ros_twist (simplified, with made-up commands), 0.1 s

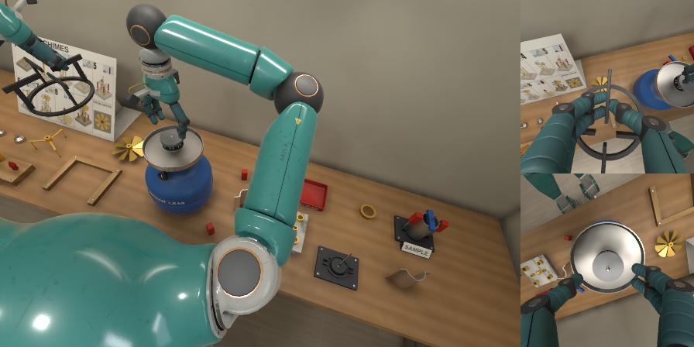R 438 0 1037, 1 0 -100, 52 85 1, 69, tips 0 -44 146, 12 42 147, -12 43 147. L 492 257 1129, 41 -22 -89, -49 -87 -1, 0, tips 0 8 145, 12 -7 146, -12 -7 146. Camera -40 -218 1502, 62 -4 -79, 9 -99 11

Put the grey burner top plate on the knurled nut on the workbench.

right_twist: {linear: {x: -0.008, y: 0.006, z: -0.074}, angular: {x: 0.00, y: 0.00, z: 0.00}}
right_gripper: {position: 0.064}
right_thumb: {thumb_x: 0.000, thumb_y: -0.020, thumb_z: 0.000}
right_index: {index_x: 0.000, index_y: 0.010, index_z: 0.000}
right_middle: {middle_x: 0.000, middle_y: 0.010, middle_z: 0.000}
left_twist: {linear: {x: 0.000, y: 0.000, z: 0.000}, angular: {x: 0.00, y: 0.00, z: 0.00}}
left_gripper: {position: 0.000}
left_thumb: {thumb_x: 0.000, thumb_y: 0.000, thumb_z: 0.000}
left_index: {index_x: 0.000, index_y: 0.000, index_z: 0.000}
left_middle: {middle_x: 0.000, middle_y: 0.000, middle_z: 0.000}
